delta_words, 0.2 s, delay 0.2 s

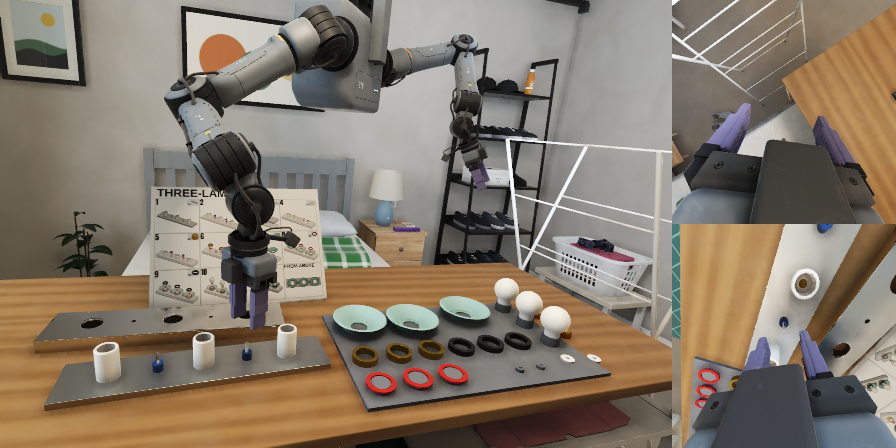R -133 346 620, 0 100 0, -77 0 63, 44. L 531 160 1326, 49 87 -8, -43 16 -89, 91. Base. Camera 446, 2 26 97, 100 -8 0

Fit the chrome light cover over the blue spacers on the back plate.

R right 0 tipaway 0 L right 0 B498498490
